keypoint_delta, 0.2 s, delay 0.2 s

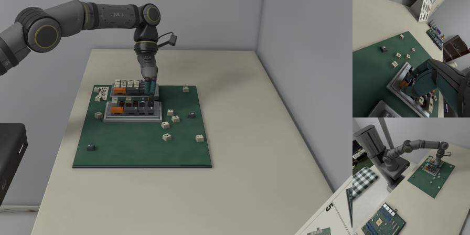R -53 557 1138, 1 100 8, 4 8 -100, 11, tips 13 22 104, 13 55 104, 6 36 62. Base. Camera 607, 1 48 88, 100 -3 0

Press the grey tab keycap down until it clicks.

R501494503497500503497500494t500500500i498506502m500500499 B500500500
